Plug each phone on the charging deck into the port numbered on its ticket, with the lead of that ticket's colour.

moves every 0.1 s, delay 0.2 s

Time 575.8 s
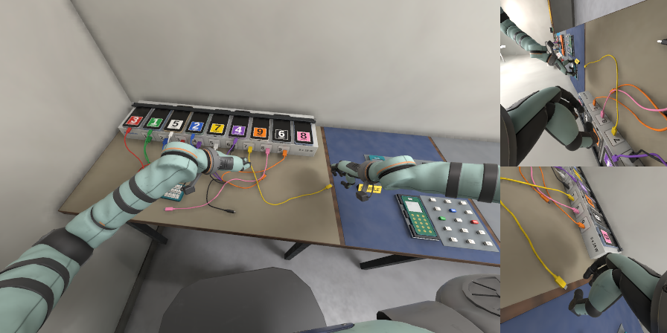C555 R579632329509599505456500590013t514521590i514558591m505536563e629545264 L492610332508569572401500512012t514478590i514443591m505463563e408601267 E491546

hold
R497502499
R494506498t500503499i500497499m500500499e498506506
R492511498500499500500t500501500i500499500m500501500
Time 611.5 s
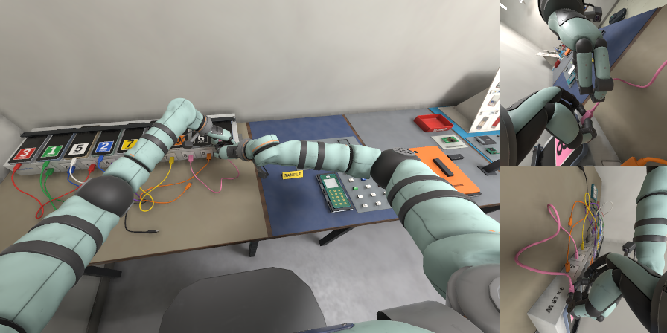C555 R484621351487569571401495487018t514518591i514561592m506536563e581579304 L481628360506599509401507490003t516472591i516452591m505462553e430584288 E491546

hold
hold
R500499499
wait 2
R497503503t500503500i500497500 Lt499490496i501509495
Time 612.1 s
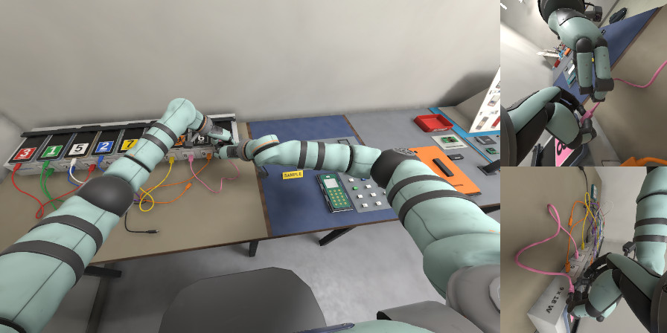C555 R484621351487569571401495487018t514518591i514561592m506536563e581579304 L481628360506599509401507490003t516472591i516452591m505462552e430584288 E491546

R494508506t500505500i500494500 Lt500487493i502512492
R493510507 Lt500486493
R493511507i500494500 Li503513492
R496509507t500502500i501494500 L499498499t500485492
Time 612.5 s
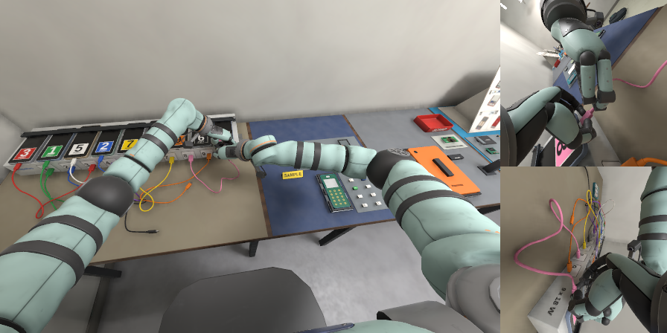C555 R482624353487569571401495487013t514521591i514557592m506536563e579580304 L481628360506599509401507490002t516472591i515452591m505462552e430584288 E491546

R498506505t500502500i501494500
R499503502t500502500i501494500
Rt500503500
Rt500503500
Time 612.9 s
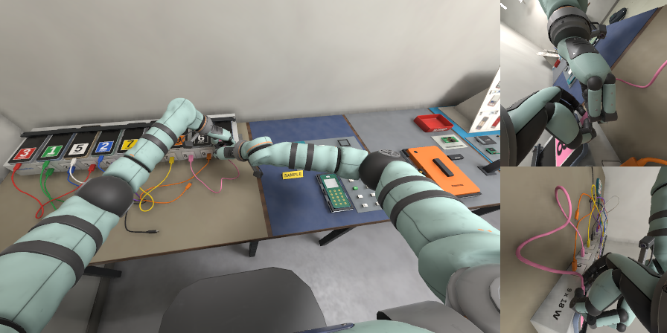C555 R480628356487569571401495487007t514524591i515550592m506536563e576582304 L481628360506599509401507490002t516472591i515452591m505462552e430584288 E491546

Rt500504499
hold
Rt500504500
Rt500501499i500498498
